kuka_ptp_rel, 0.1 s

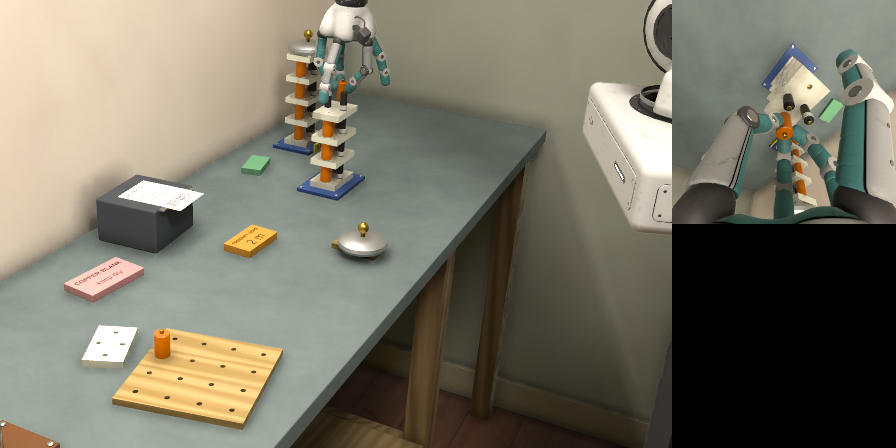R joints 48 53 68 1 56 -13, 523 -501 193, 4 -1 -100, 81 -58 4, 14, tips 0 -15 145, 90 -29 145, 9 12 146, -9 12 145, -89 -29 145. Torso joints 778. Camera 437 1116 673, 5 -90 -43, -100 -8 5

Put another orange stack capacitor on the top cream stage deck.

PTP_REL {A1 0.00, A2 0.00, A3 0.28, A4 0.02, A5 -0.50, A6 -0.01}
GRIP(0.0)
